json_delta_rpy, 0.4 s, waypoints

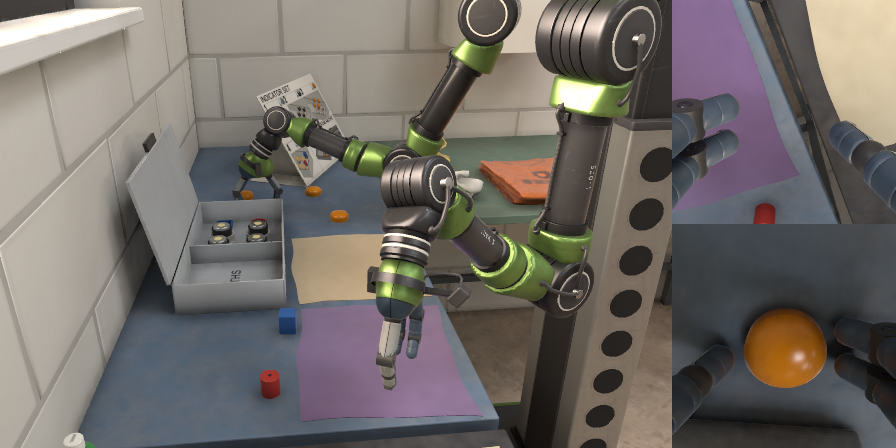R 601 -418 19, 0 0 -100, -98 -20 0, 58, tips 0 -38 146, 12 37 146, -12 37 146. L 376 397 119, 0 0 -100, 43 90 0, 52, tips 0 35 146, 12 -34 146, -12 -34 146. Base. Camera 502 1003 594, -7 -91 -41, -100 8 -1

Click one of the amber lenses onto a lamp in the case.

{"right": {"position": {"x": 0.0, "y": 0.0, "z": -2.0}, "rotation": {"roll": -0.2, "pitch": 0.0, "yaw": 0.1}, "grip": 0.40, "thumb": {"thumb_x": 0.0, "thumb_y": 4.5, "thumb_z": 0.0}, "index": {"index_x": 0.0, "index_y": -4.4, "index_z": -0.1}, "middle": {"middle_x": 0.0, "middle_y": -4.4, "middle_z": 0.0}}, "left": {"position": {"x": 0.3, "y": 0.7, "z": 0.3}, "grip": 0.42, "thumb": {"thumb_x": 0.0, "thumb_y": -0.1, "thumb_z": 0.0}, "index": {"index_x": 0.0, "index_y": -0.7, "index_z": 0.0}, "middle": {"middle_x": 0.0, "middle_y": 0.0, "middle_z": 0.1}}, "base": {"forward": -0.5, "left": 0.1, "turn_left": 0.0}}
